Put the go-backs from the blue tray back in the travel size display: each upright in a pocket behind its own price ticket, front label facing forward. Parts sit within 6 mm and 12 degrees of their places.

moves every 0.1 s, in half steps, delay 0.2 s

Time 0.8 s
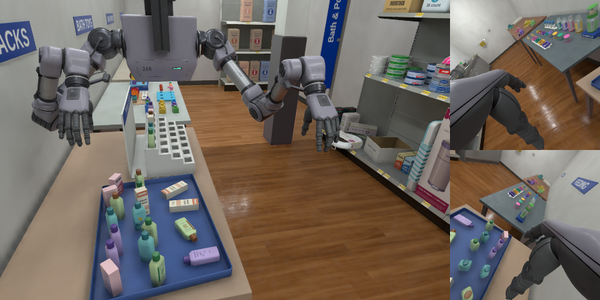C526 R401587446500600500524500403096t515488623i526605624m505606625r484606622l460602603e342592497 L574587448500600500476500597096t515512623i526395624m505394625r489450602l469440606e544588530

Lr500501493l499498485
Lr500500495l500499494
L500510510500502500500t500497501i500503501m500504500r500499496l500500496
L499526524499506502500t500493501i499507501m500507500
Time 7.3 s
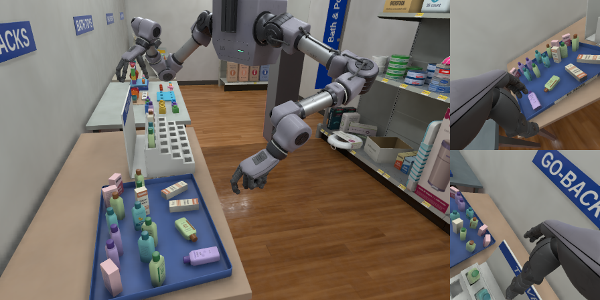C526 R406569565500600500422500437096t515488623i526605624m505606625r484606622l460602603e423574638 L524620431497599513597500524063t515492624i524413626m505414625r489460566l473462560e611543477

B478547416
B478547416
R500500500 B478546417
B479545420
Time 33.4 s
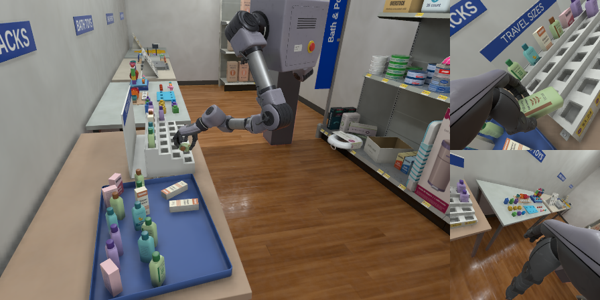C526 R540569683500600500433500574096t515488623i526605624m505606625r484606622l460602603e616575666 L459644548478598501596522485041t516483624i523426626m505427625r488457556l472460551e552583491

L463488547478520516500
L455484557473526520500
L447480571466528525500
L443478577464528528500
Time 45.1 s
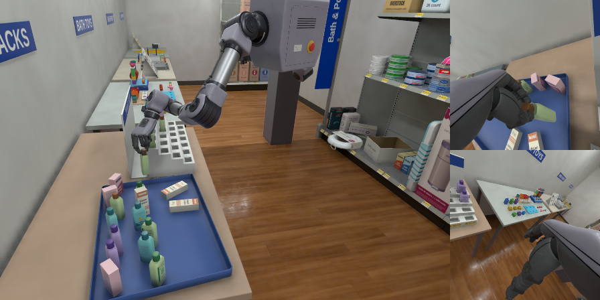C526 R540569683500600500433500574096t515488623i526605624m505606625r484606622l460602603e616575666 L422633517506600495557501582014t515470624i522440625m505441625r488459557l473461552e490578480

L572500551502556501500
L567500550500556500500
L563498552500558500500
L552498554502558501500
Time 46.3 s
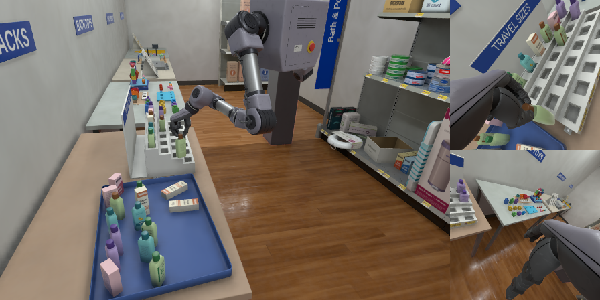C526 R540569683500600500433500574096t515488623i526605624m505606625r484606622l460602603e616575666 L455630553496600494594501467013t516470624i521442625m505440626r488458556l472460551e538589491

L491496573501558498500t500489497i500503498m500507496r500499499l500499499
L485496571501558498500
L479494572501558498500
L476496572502556497500
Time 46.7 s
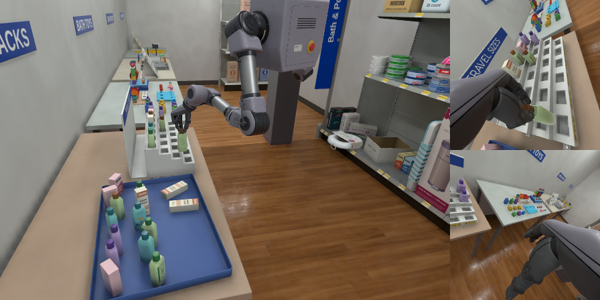C526 R540569683500600500433500574096t515488623i526605624m505606625r484606622l460602603e616575666 L454629570493600497567502426013t516470624i521442625m505440625r488457556l472460551e528594498

L474496575502558497500
L469496574501558498500
L466494572501556498500
L464494575502558497500
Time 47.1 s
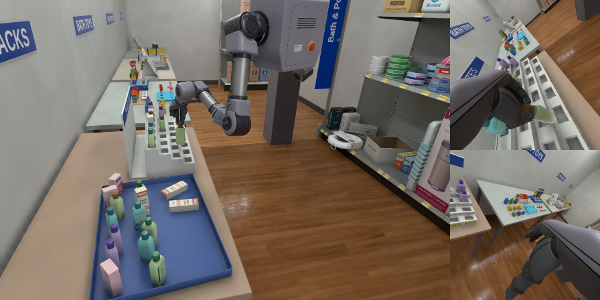C526 R540569683500600500433500574096t515488623i526605624m505606625r484606622l460602603e616575666 L449628584493600500535502406013t515470624i521442624m505440625r488457556l472460551e514597504

L464494575501558498500
L466494572501556498500
L468494573501556498500
L466494572501556498500
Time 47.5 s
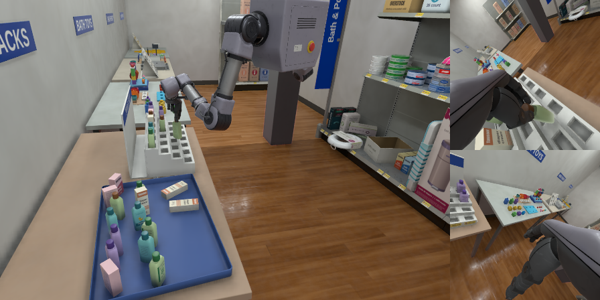C526 R540569683500600500433500574096t515488623i526605624m505606625r484606622l460602603e616575666 L442627600495600503492503400013t515470624i521442624m505440625r488457556l472460551e496597521

L468496573501556498500
L470504567500550500500
L473514560500544500500
L483528540500532500500
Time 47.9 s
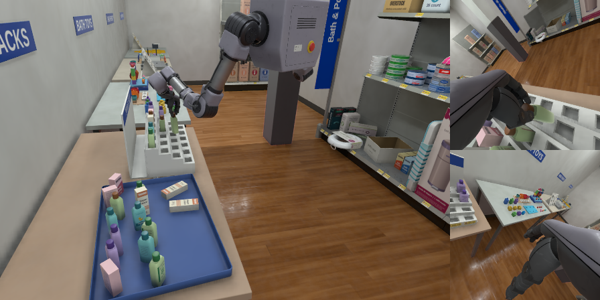C526 R540569683500600500433500574096t515488623i526605624m505606625r484606622l460602603e616575666 L434626619498600506447504415013t515470624i521442624m505440625r488457555l472460551e479589550

L492534521500518500500
L498526509500508500500
L498508503
hold
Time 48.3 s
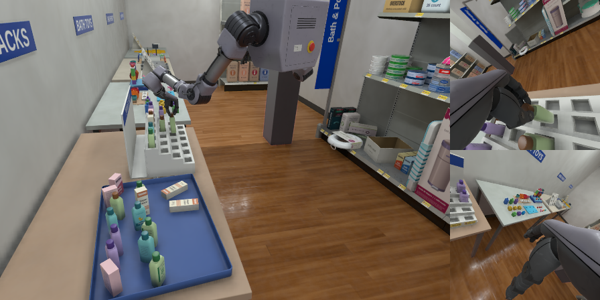C526 R540569683500600500433500574096t515488623i526605624m505606625r484606622l460602603e616575666 L431632626500600506431504428013t515470624i521442624m505440625r488457555l472460551e475583560

Li500502500m500508497
L501500498499498502500
L503502500497496508500
L506504499494496511500
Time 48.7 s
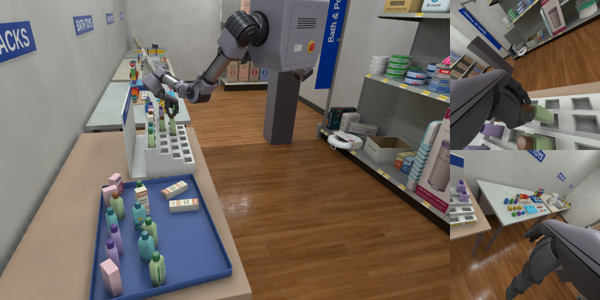C526 R540569683500600500433500574096t515488623i526605624m505606625r484606622l460602603e616575666 L431633627500600506430504429013t515470624i521442625m505440625r488457555l472460551e475583561

L506512499495496506500
L501520498
L500530500
L500536500
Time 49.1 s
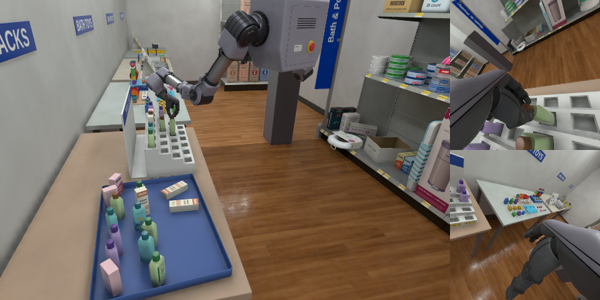C526 R540569683500600500433500574096t515488623i526605624m505606625r484606622l460602603e616575666 L431634626495600503432498427013t515469624i521442625m505440625r488457555l472460551e478585561

L500524500
hold
hold
hold
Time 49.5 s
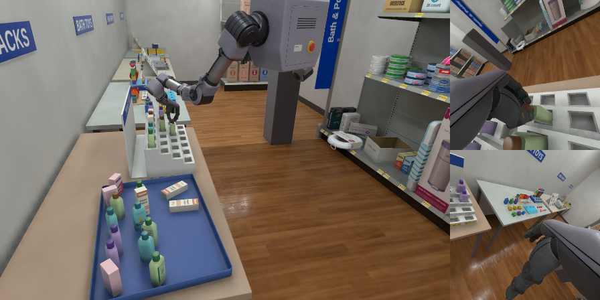C526 R540569683500600500433500574096t515488623i526605624m505606625r484606622l460602603e616575666 L431640626495600502432498426013t515469624i521442625m505440625r488457555l472460551e478584562

hold
L500502500t500495498i500501499m500504498
L500506500t500499500i500501500m500501500
L499506502t500501500i500499500m500499500
L499504502
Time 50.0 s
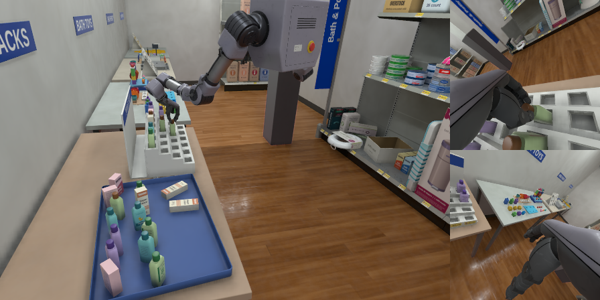C526 R540569683500600500433500574096t515488623i526605624m505606625r484606622l460602603e616575666 L431641626495600503432498426014t515470624i521442625m505440625r488457555l472460551e478585562

Lt500501500i500498500m500499500
L501498498i500498500m500499500
L500484500t500505500i501494500m500494500
L500464500t500508500i501490501m500491500r500502505l500501504
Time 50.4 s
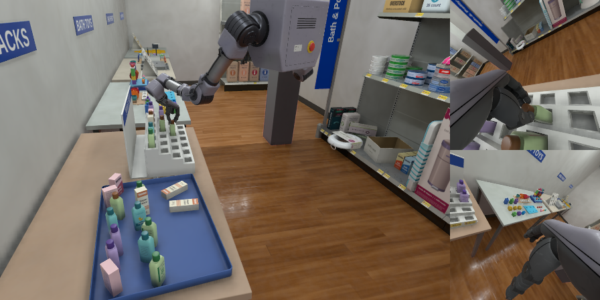C526 R540569683500600500433500574096t515488623i526605624m505606625r484606622l460602603e616575666 L431641626495600503432498426017t515472624i522440625m505438626r488457555l472460551e478584562

L498440499t500510500i501488501m500489500r500501505
L498430489500496500500t500510500i501488500m500489500r500501505l500501504
L498438456500488500500t500510500i501488500m500489500r500501505l500501504
L504460418498482499500t500511500i501488500m500489500r500501505l500501504
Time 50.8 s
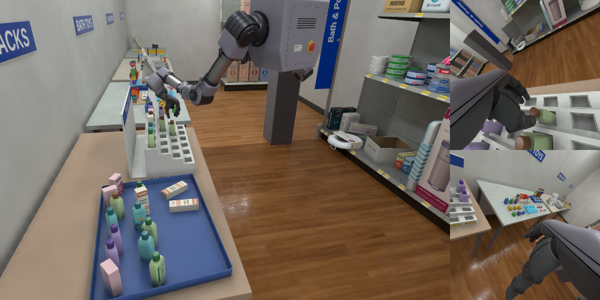C526 R540569683500600500433500574096t515488623i526605624m505606625r484606622l460602603e616575666 L431631626494600503433498426037t515480625i523429626m505428626r488458560l472460554e478585561

L515498394500486497500t500511500i501489500m500489500r500501504l500501504
L523532385501496496500t500509500i501492500m500491500l500501502
L531548381504508491500t500504500
L536550382508518486500i500498500
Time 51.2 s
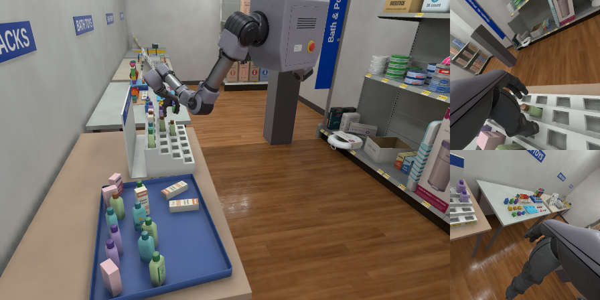C526 R540569683500600500433500574096t515488623i526605624m505606625r484606622l460602603e616574666 L433626608494600502440498420064t515494625i524414626m505414626r489460565l473462559e479590543

L539542384512522481500
L541536381517524478500
L534524378522522477500
L526512372526514475500
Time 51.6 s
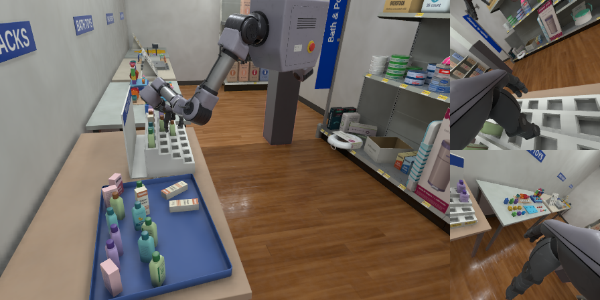C526 R540569683500600500433500574096t515488623i526605624m505606625r484606622l460602603e616574666 L441636582506599509430510429070t515496625i524411626m505410626r489460566l473462559e478589512

L502498374527498480500
L476490378524484488500
L444488391514470498500
L421492401505460506500
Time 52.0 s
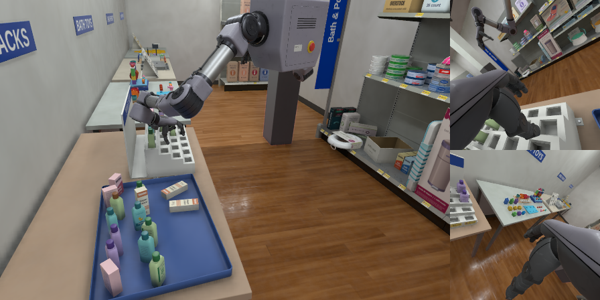C526 R540569683500600500433500574096t515488623i526605624m505606625r484606622l460602603e616574666 L445637555521594527430534437070t515496625i524411626m505410626r489460566l473462559e472571484

L409496415498460513500
L403500420491460518500
L402502424488462523500
L403502425485466524500
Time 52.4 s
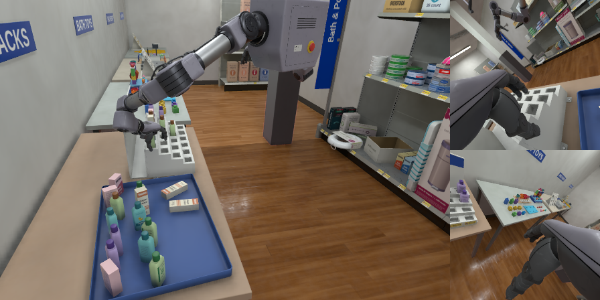C526 R540569683500600500433500574096t515488623i526605624m505606625r484606622l460602603e616574666 L427636535506594533448531420070t515496625i524411626m505410626r489460566l473462559e465549473

L403502423484468525500
L406506422482472527500
L413520423484474525500
L423540430485476524500
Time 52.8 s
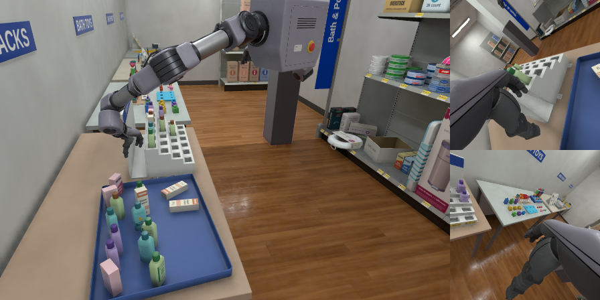C526 R540569683500600500433500574096t515488623i526605624m505606625r484606622l460602603e616575666 L402636515478596519469511406070t515496625i524411626m505410626r489460566l473462559e460539472

L446568452488484516500
L476586482494490508500
L500582507496496502500
L508562516497500498500
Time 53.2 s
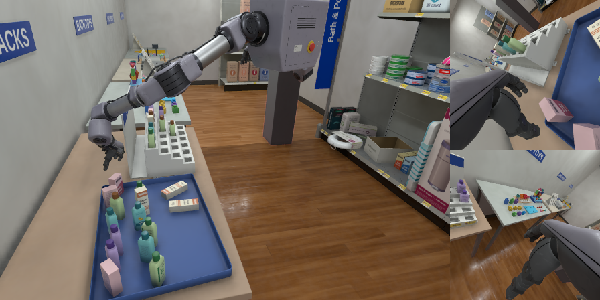C526 R540569683500600500433500574096t515488623i526605624m505606625r484606622l460602603e616575666 L389646504466594508480501402070t515496625i524411626m505410626r489460566l473462559e462550476

L506534515
hold
hold
hold
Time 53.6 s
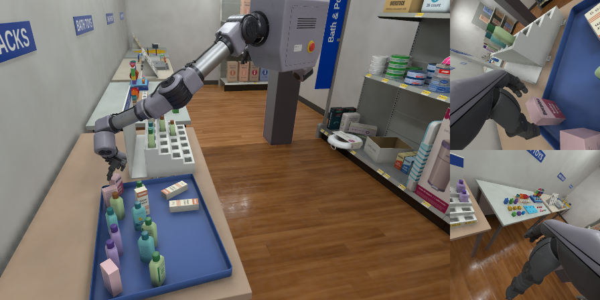C526 R540569683500600500433500574096t515488623i526605624m505606625r484606622l460602603e616575666 L390657506466594507481500402070t515496625i524411626m505410626r489460566l473462559e463563486

hold
hold
L500516500t500498500i500502500m500503500
L500530497t500496500i500503500m500505500
L498530499i500504500
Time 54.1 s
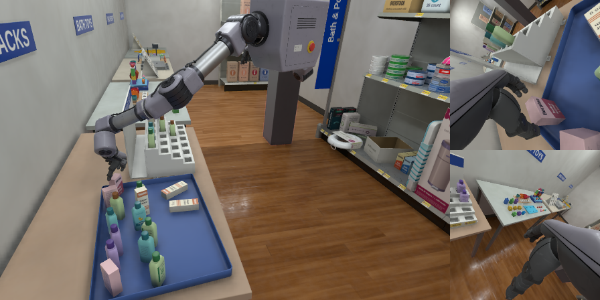C526 R540569683500600500433500574096t515488623i526605624m505606625r484606622l460602603e616575666 L390658506466594506481500402070t515496625i524411626m505410626r489460566l473462559e463563486

L500524500t500496500i500504500m500505500
L502514504t500496500i500504500m500505500
Li500504500m500506500
Lt500496500i500504500m500506500
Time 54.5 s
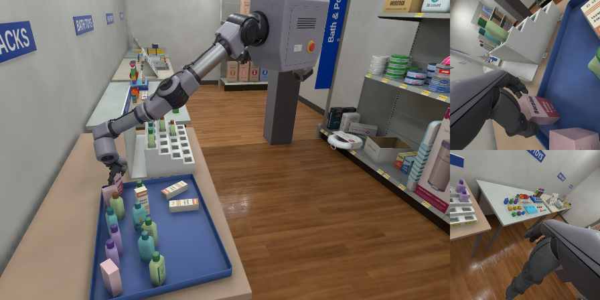C526 R540569683500600500433500574096t515488623i526605624m505606625r484606622l460602603e616575666 L390664506466594507481500402060t515492625i524416626m505416626r489460566l473462559e459567497

Lt500496500i500504500m500506500
Lt500496500i500505500m500506500
Lt500501500i500505500m500501500
Li499506500m500500499
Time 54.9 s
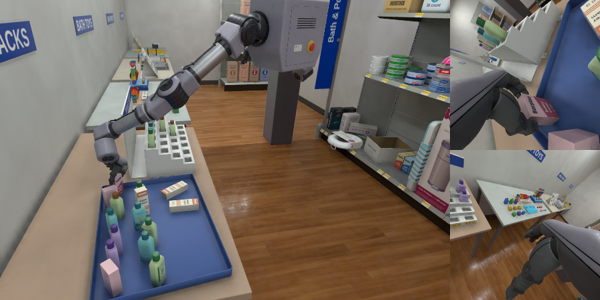C526 R540569683500600500433500574096t515488623i526605624m505606625r484606622l460602603e616575666 L390664506466594507481500402051t515488625i523421626m505423626r489460566l473462559e459567498

Li500503500
Lt500494499m500504499
L497498498t500488499i500503499m500506499r500500498l500500498
L491482488500498503500t501486499i500505499m500507499r500500497
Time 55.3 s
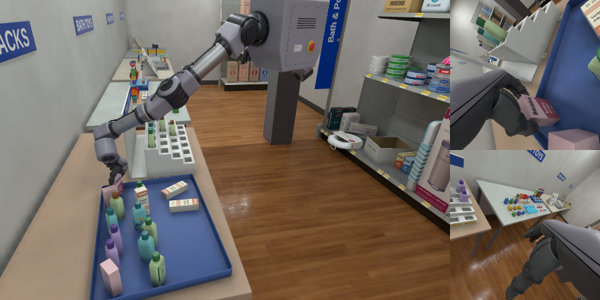C526 R540569683500600500433500574096t515488623i526605624m505606625r484606622l460602603e616575666 L390664506466594507481500402050t515490625i523425626m505424625r489460566l473462559e459567497

L485464484499498504500l500500497
L488440483t501487499i500506499m500508498r500500497
L486420502502500504500r500500497l500500498
L478408526502500507500l500500498
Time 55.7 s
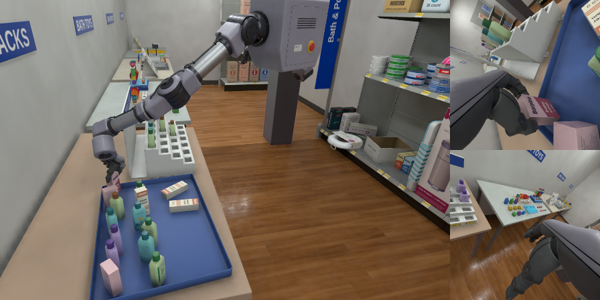C526 R540569683500600500433500574096t515488623i526605624m505606625r484606622l460602603e616575666 L388658503465593506482499402048t515488624i523425626m505425625r489460563l473462556e460565492

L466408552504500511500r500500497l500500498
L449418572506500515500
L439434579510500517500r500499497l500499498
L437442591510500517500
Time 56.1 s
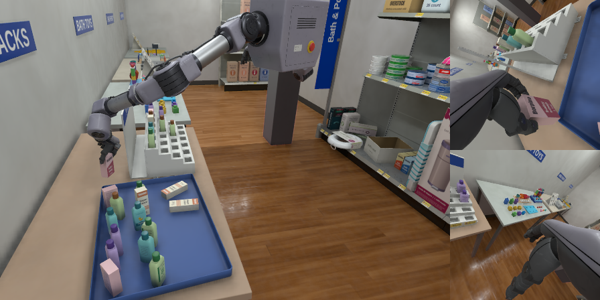C526 R540569683500600500433500574096t515488623i526605624m505606625r484606622l460602603e616575666 L382639511459591507482500402048t515488624i523425625m505425625r489460559l473462554e461550477

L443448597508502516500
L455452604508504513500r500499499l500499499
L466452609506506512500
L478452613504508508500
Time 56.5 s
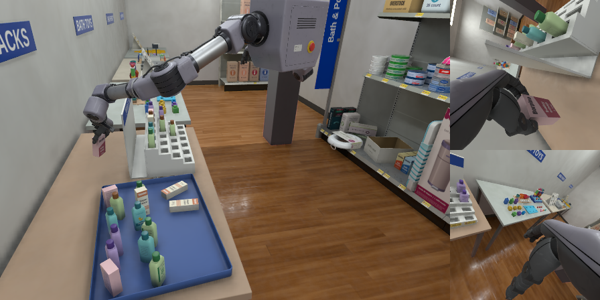C526 R540569683500600500433500574096t515488623i526605624m505606625r484606622l460602603e616575666 L367624535448584514480504402048t515488624i523425625m505425625r488459557l473461552e457554484

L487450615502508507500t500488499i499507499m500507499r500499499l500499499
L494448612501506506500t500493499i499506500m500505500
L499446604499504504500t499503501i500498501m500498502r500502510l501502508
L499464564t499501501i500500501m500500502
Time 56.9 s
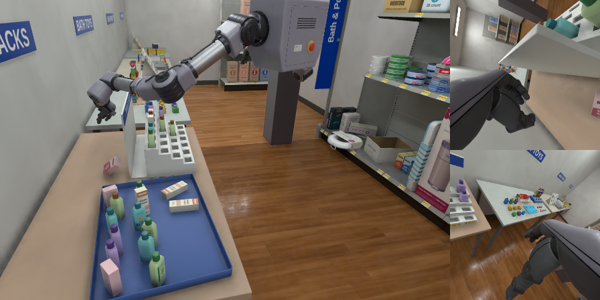C526 R540569683500600500433500574096t515488623i526605624m505606625r484606622l460602603e616575666 L364615557445581518475505403027t516475623i522431624m505433624r488457556l472460551e456560493

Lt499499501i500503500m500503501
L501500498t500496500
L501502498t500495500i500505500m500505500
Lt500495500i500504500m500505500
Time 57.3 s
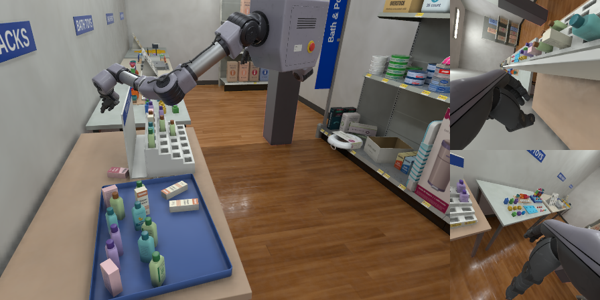C526 R540569683500600500433500574096t515488623i526605624m505606625r484606622l460602603e616575666 L364608568444581519474504404024t515474624i522434625m505436625r489460566l473462559e455565502

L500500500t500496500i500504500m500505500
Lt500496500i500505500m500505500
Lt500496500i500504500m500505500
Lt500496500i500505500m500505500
